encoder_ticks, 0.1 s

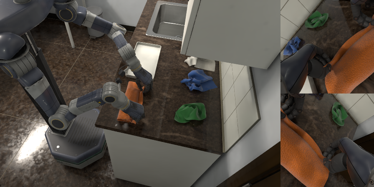R joints 19 32 -28 95 17 -90 1, 542 -161 925, -7 -1 -100, 97 24 -7, 1, tips 16 43 120, 23 59 124, 6 58 123, -10 41 58, -22 41 53. L joints 20 57 -72 88 32 -80 46, 541 22 925, -7 1 -100, -97 21 7, 3, tips 16 -44 120, 21 -62 124, 4 -62 124, -12 -61 122, -28 -63 109. Torso joints 604. Base. Camera 658 -655 1761, -11 61 -79, 97 23 3
2268,2416,1727,3129,2244,1027,2057,1,16,43,120,23,59,124,6,58,123,-10,41,58,-22,41,53,2276,2702,1225,3053,2413,1134,2566,3,16,-44,120,21,-62,124,4,-62,124,-12,-61,122,-28,-63,109,604,0,0,2048

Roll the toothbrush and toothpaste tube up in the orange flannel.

2271,2413,1727,3132,2244,1026,2055,0,16,47,119,22,55,123,5,54,122,-10,42,57,-22,42,51,2277,2701,1225,3057,2412,1131,2568,0,16,-48,119,20,-57,123,4,-61,124,-12,-60,122,-28,-62,109,604,0,0,2048
